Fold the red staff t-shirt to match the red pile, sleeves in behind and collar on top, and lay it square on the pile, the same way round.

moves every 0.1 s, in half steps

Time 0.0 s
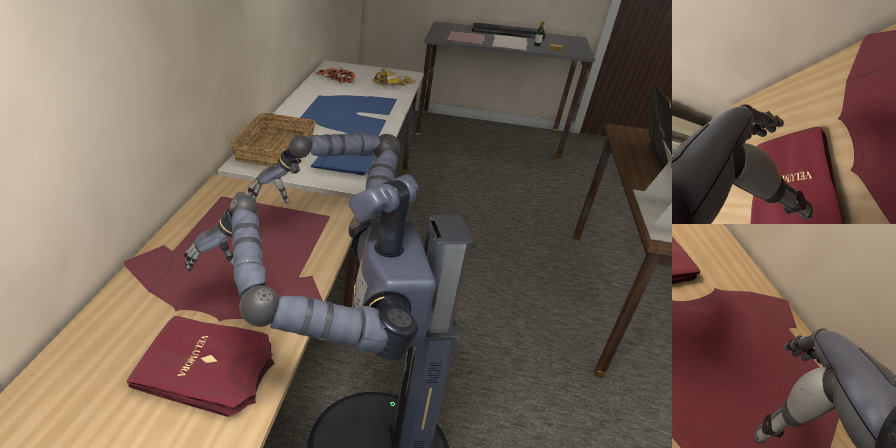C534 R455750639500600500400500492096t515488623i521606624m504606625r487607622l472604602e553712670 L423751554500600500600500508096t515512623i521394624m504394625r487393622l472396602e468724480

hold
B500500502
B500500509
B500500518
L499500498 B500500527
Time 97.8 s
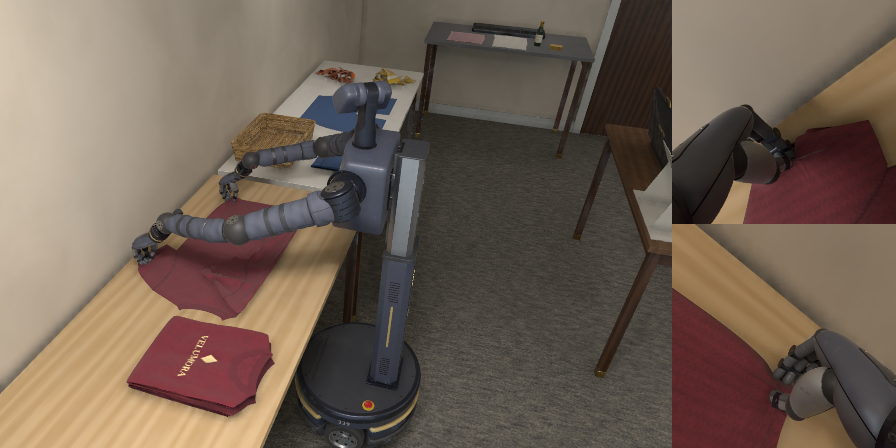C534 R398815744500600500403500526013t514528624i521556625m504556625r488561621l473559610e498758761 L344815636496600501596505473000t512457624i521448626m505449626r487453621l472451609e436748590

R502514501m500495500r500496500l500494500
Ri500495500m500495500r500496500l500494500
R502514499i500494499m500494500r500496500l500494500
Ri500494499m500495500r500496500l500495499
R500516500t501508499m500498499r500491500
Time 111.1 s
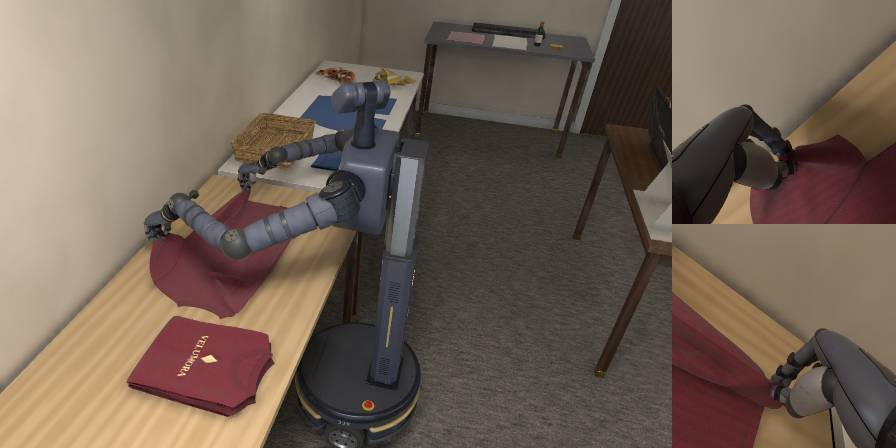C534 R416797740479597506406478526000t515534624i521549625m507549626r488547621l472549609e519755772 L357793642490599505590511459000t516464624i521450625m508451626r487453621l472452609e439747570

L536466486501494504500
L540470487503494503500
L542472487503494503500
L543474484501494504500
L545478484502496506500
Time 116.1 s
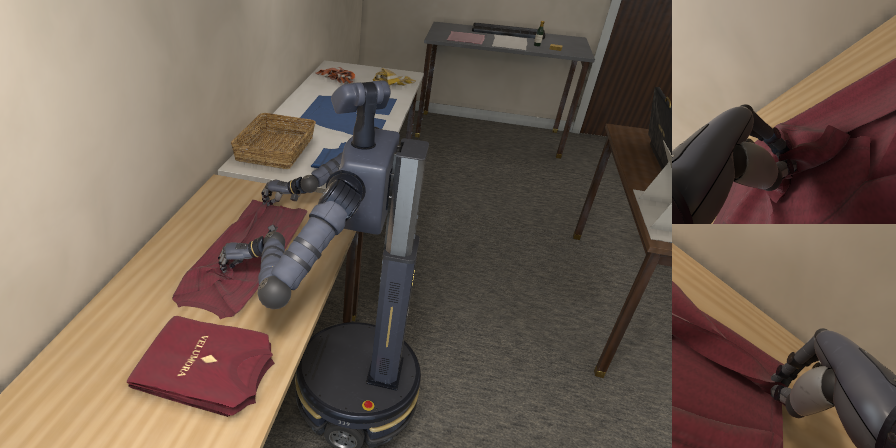C534 R438811734452587513417450523000t515535623i521549625m507549626r488547621l472549609e543760772 L418808621458591505590542492000t515463624i521450626m508450626r487453621l472452609e469763537

hold
hold
R494490502499500498500 L492486502499502498500
R488480503499500496500 L483470505
R485476504498500492500 L477462506499504496500
R483476505497500490500e480482510 L473460507498506494500
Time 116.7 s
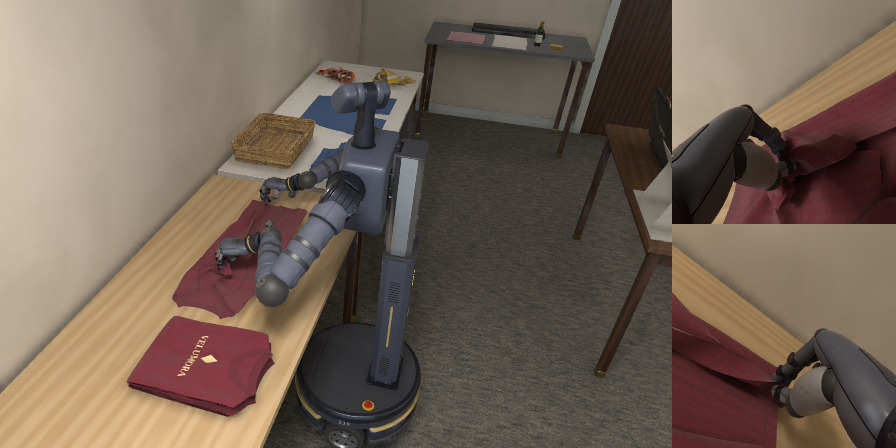C534 R436808735455588513415453523000t515535624i521549625m507549626r488547621l472549609e541759773 L414803622460592505591540490000t515463624i521450626m508450626r487453621l472452609e467761537

R481474507497500490500e478480510 L469458508498506492500
R477474508497500490500 L465458509498506492500
R473476507497500490500 L459458511498508492500
R471480506497500490500 L456460512500508492500
R465486509497500488500 L452464513500508492500
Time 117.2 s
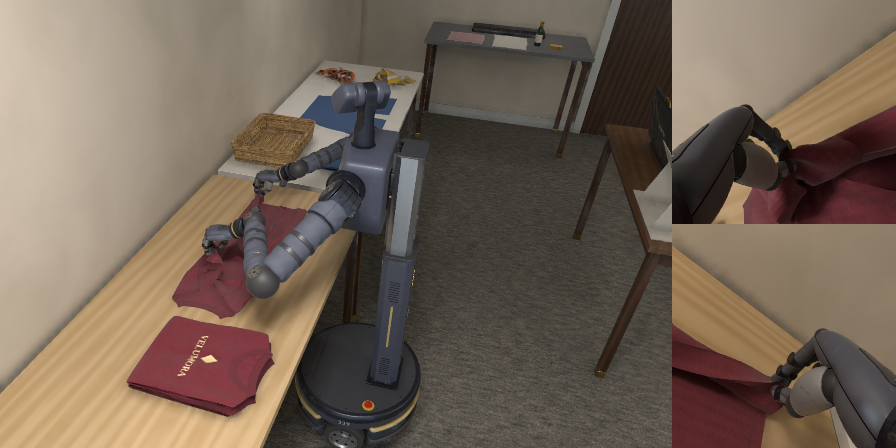C534 R430802736463592510411462524000t515535624i521549625m507549626r488547621l472549609e534755774 L404792625468594506593533483000t515463624i521450626m508450626r487453621l472452609e461754538

R462488512496500486500 L448466514498508492500
R459490511494500487500 L442468516498510492500e468474519
R458492512494500487500 L439472519497510490500e466474522
R456494512496500486500 L435476520497510490500e467480530
R456496512497500488500 L433480520497510490500e468482534
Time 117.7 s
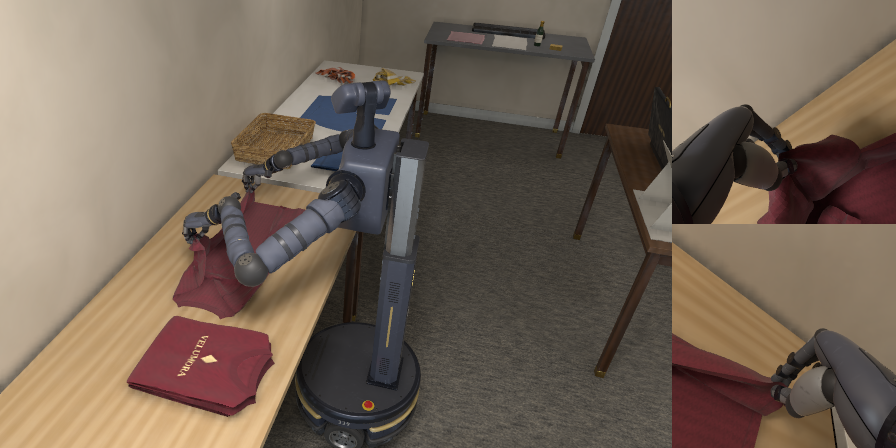C534 R419799740476597506407475525000t515535624i521549625m507549626r488547621l472549609e523755773 L388784629477597506593524474000t515463624i521450626m508450626r487453621l472452609e452748544

R459498509497500488500 L435488520498510492500
R461502510497500488500 L439494519498510492500
R463506510497500490500 L442502516498508492500
R465510509497502490500 L444510515498508494500
R467514509497502490500 L446516517496508495500
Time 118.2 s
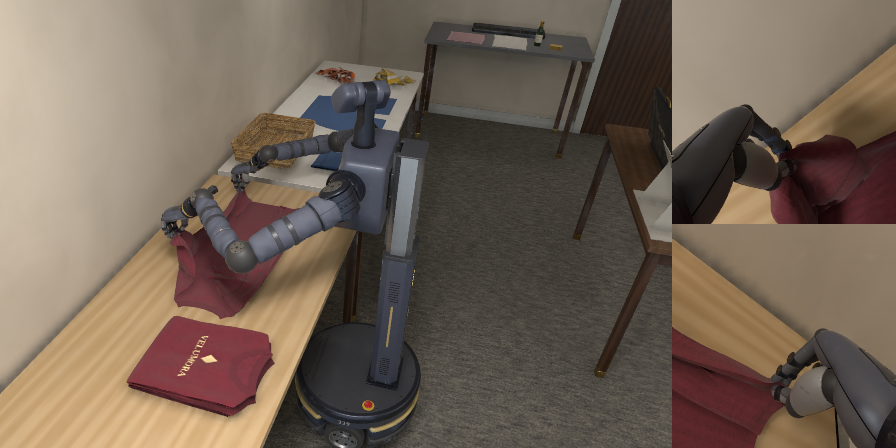C534 R408801742486599503405486526000t515534624i521549625m507549626r488547621l472549609e512755769 L371783634485599506592516465000t516463624i521450626m508451626r487453621l472452609e444745554

R469516508498500492500 L450518516496508495500
R471516508498500494500 L454520514499506496500
R475516507498500494500 L459522511499506496500
R479514506498500494500 L463522510499506496500
R485512504498500494500 L470518510499504498500
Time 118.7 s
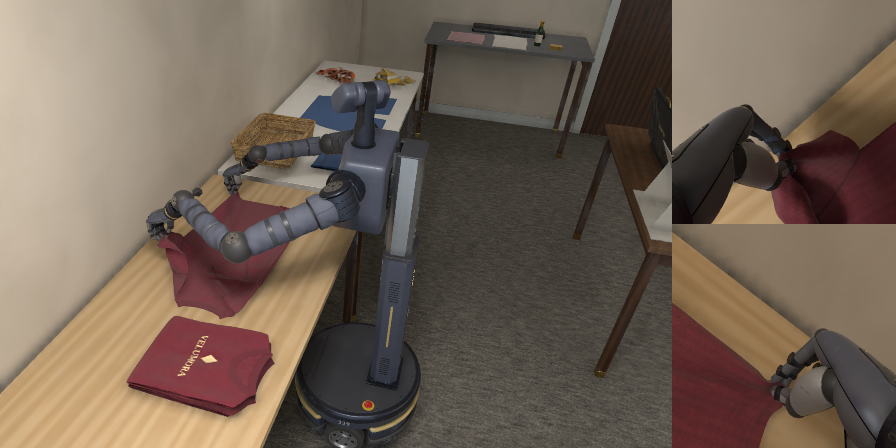C534 R401805744493600501404493527000t515534624i521549625m507549626r488547621l472549609e504756765 L359789638491599504590510458000t516463624i521450626m508451626r487453621l472452609e439746566

R490508503 L483510507
L496502501
R502498499 L502500499500500500500
hold
hold
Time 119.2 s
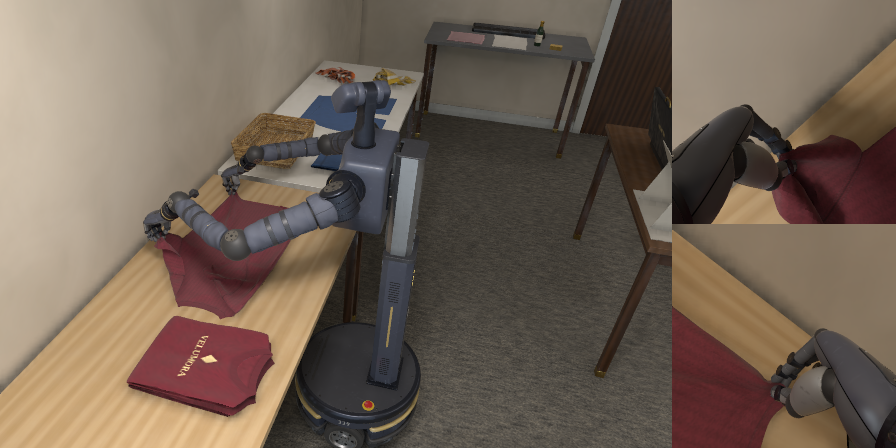C534 R400806744495600501404495527000t515534624i521549625m507549626r488547621l472549609e503756764 L357791639491600504590510457000t516463624i521450626m508451626r487453621l472452609e439746568

hold
L494506502498504501500
L491512505498510499500
L488518508499514498500
L484524509499516498500
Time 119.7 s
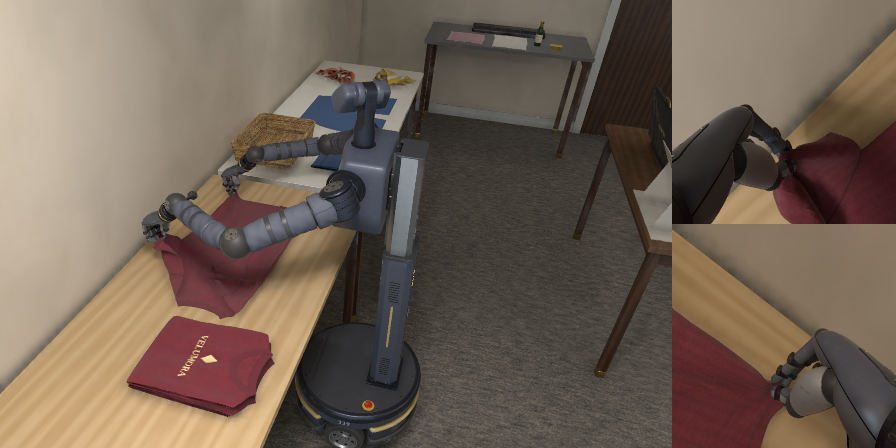C534 R400806744495600501404494527000t515534624i521549625m507549626r488547621l472549609e503756764 L355793640492600504587508452000t516463624i521450626m508451626r487453621l472452609e438746571

L484530509499518498500
L484532509499518498500
L484536509498518499500
L484538509498518501500
L486540508500518500500
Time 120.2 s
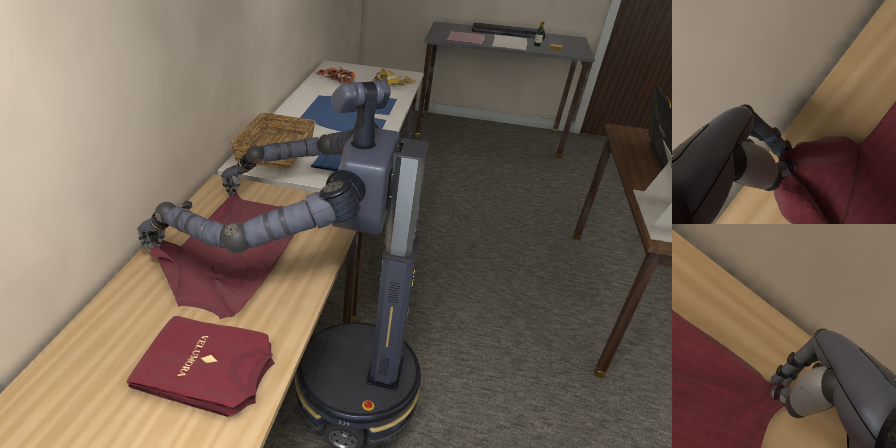C534 R400806744495600501404494527000t515534624i521549625m507549626r488547621l472549609e503756764 L350803642495600504577506437000t516463624i521450626m508451626r487453621l472452609e437748581

L488540508499516498500
L489536507498512499500
L491528505498510501500
L494516502
hold
